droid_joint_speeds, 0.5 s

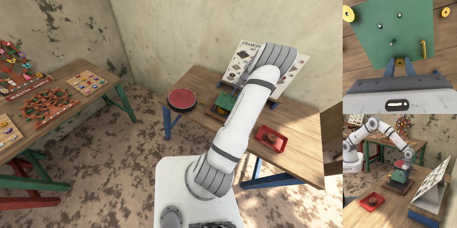R joints 33 46 81 0 54 -167, 587 -348 129, -1 0 -100, 73 69 0, 26. Torso joints 539. Base. Camera -3 147 741, 58 -2 -81, -4 -100 0

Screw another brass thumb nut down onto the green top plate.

[0.00, 0.01, 0.00, 0.01, -0.01, 0.56, 1.00, 0.000, 0.000, 0.000, 0.000]
